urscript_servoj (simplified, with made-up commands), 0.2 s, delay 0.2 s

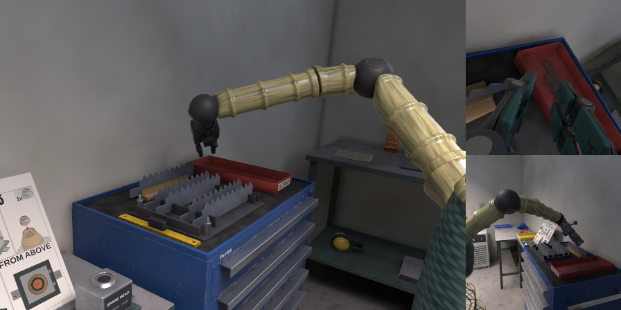R joints 136 43 37 94 72 84 87, 852 -514 1091, 31 -69 -65, -77 -59 26, 30. Torso joints 553. Base. Camera 263 624 1398, 38 -89 -25, -91 -41 7
servoj([2.3733, 0.7583, 0.6494, 1.6413, 1.2590, 1.4638, 1.5195])
rq_move(187)
set_torso([0.553])
set_base([0.000, 0.000, 0.0000])

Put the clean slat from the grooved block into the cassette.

servoj([2.2643, 0.5964, 0.6959, 1.4789, 1.3713, 1.6057, 1.7965])
set_base([0.000, 0.000, 0.0002])
